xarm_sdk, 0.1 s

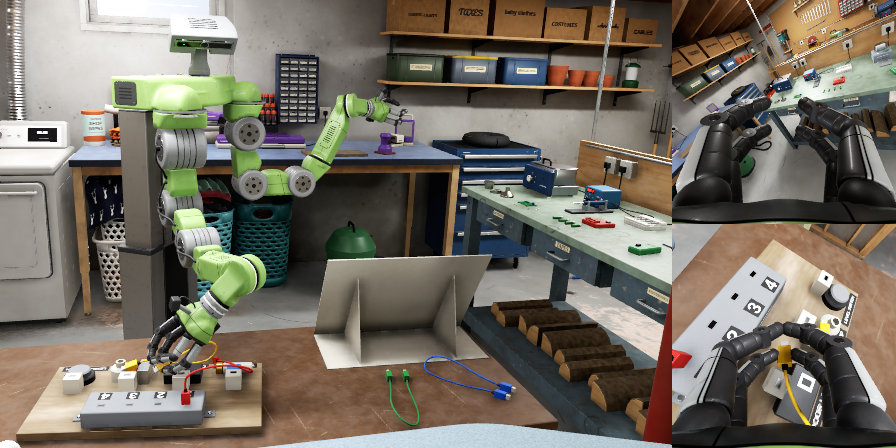R 252 -603 100, -59 -40 -71, -74 62 27, 0, tips 18 -6 142, 18 5 143, -18 14 146, -18 -14 146. L 496 641 542, 54 83 -10, 71 -52 -48, 29, tips 18 23 147, 18 -23 146, -18 -23 146, -18 23 146. Base. Camera 916 -1624 726, -26 93 -26, 96 28 4
right.set_servo_cartesian([252.3, -603.0, 99.6, 159.3, -41.0, -116.1])
right.set_gripper_position(0)
right.move_thumb(18.4, -6.4, 142.4)
right.move_index(18.4, 5.3, 142.9)
right.move_middle(-18.4, 14.1, 145.9)
right.move_ring(-18.4, -13.7, 145.6)
left.set_servo_cartesian([495.5, 640.6, 542.4, -102.1, -60.8, -22.4])
left.set_gripper_position(198)
left.move_thumb(18.4, 22.8, 146.7)
left.move_index(18.4, -22.6, 146.3)
left.move_middle(-18.4, -22.6, 146.3)
left.move_ring(-18.4, 22.6, 146.2)
base.move(0.0, 0.0, 0.0)

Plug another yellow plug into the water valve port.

right.set_servo_cartesian([252.3, -603.1, 99.6, 159.4, -41.0, -116.1])
right.move_thumb(18.4, 15.6, 128.4)
right.move_index(18.4, -24.7, 120.9)
right.move_middle(-18.4, -24.9, 120.9)
right.move_ring(-18.4, 24.3, 120.6)
left.set_servo_cartesian([495.4, 640.8, 542.4, -102.1, -60.8, -22.4])
